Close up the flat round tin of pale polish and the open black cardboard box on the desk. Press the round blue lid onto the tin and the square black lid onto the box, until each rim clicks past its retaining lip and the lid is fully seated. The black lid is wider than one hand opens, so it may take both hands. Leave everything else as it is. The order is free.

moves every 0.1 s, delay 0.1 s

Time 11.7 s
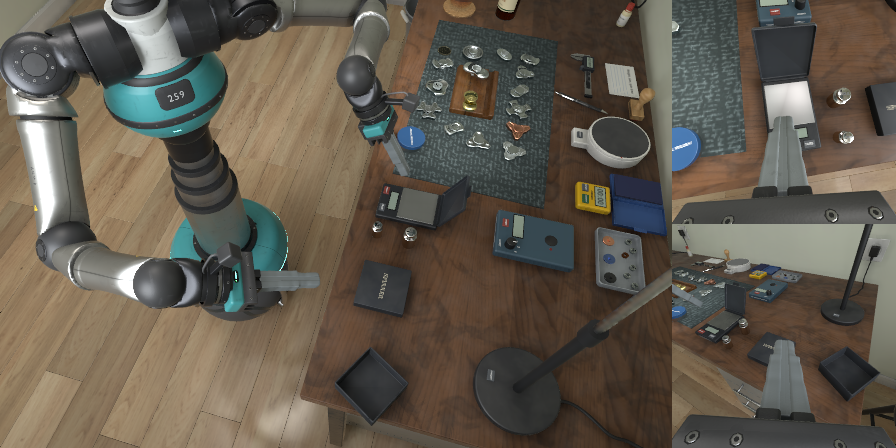C558 R496677331587545519514513402000e387674350 L536694399546585473467488406000e520651483

R525520499500506507500 L494501467e507520470
R525521499500506507500 L493501466497502500500e501528467
R528524498501506508500 L492501463497502499500
R532531498501507509500 L490505455496502499500
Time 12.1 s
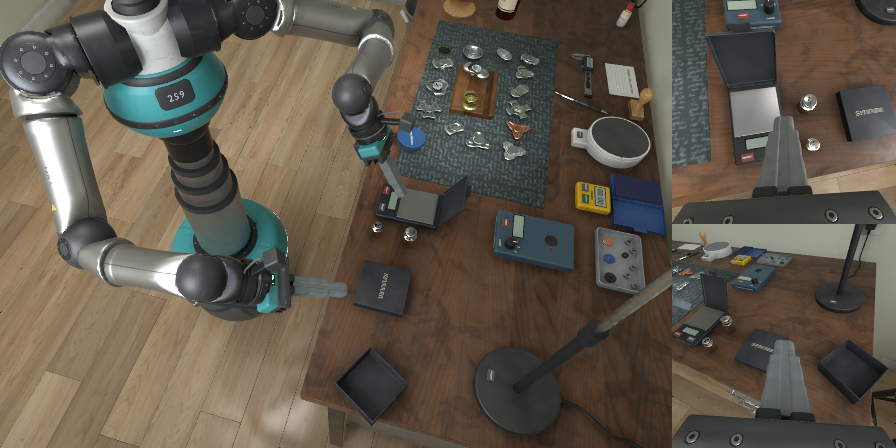C558 R505685331584553513505515401000e397672351 L534694386546584469465485408000e521662468

R533537498501508509500 L490511451496503500500
R529539498500507508500e533498513 L491519456496503500500
R522535499500506507500 L492522467496502499500
R514527500500504505500 L495521480
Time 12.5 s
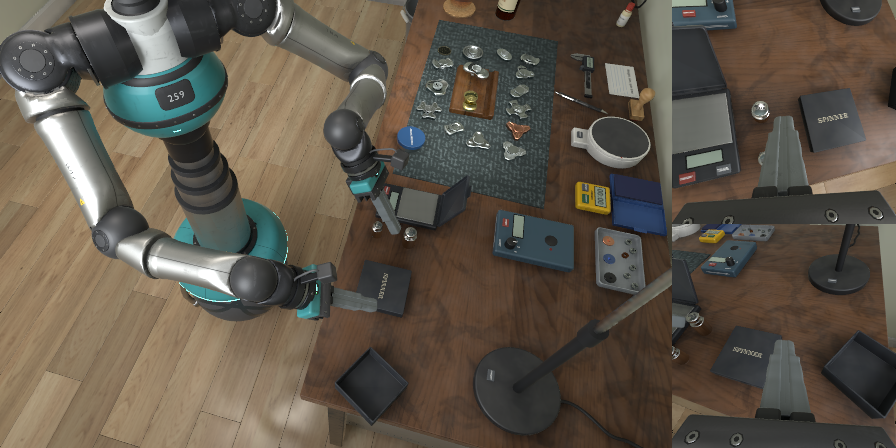C558 R518701330577563506494516402000e411671356 L530701368545582464462481410000e516672453

R507516499500502502500 L498514491
R503507500500501501500 L499507497
hold
R500500500
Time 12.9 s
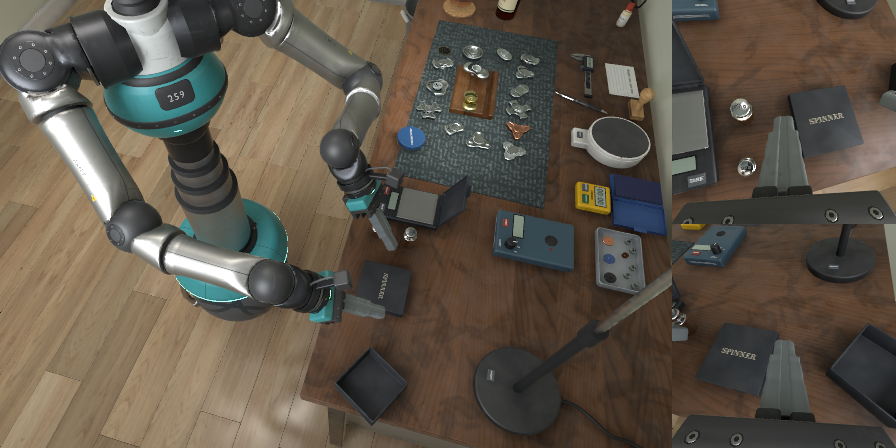C558 R520705330576565504491516402000e414670357 L529705365545581463461480410000e515674451

hold
R499504500 L500504500
R498510502 L500510498
R497517503500501500500 L500516497
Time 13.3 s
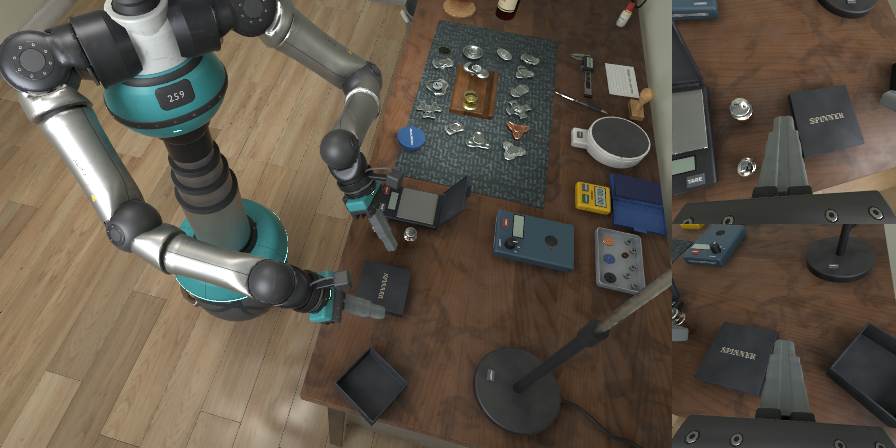C558 R519707331576565504491516402000e413671357 L529707365545581463461480410000e514675452

R497521504 L500519497
R498521504 L499519496
R500518505 L498515495
R501513505 L498510495
